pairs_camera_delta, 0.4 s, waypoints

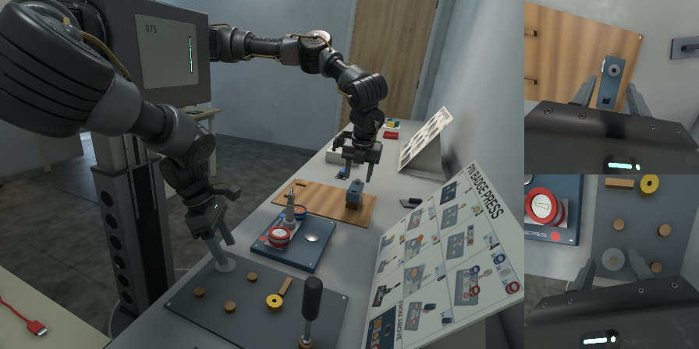R -81 168 621, 36 88 31, -12 38 -92, 58. L 313 5 903, 9 80 59, 89 20 -40, 54. Base. Camera 451, 3 -92 -38

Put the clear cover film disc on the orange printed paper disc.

R: position x=-1 y=+30 z=+14 rotation rx=+0.1 ry=-0.2 rz=+0.2 | L: position x=+1 y=+0 z=+1 rotation rx=-0.1 ry=-0.1 rz=+0.1 | base forward=+0 left=+0 turn_left=+0.0
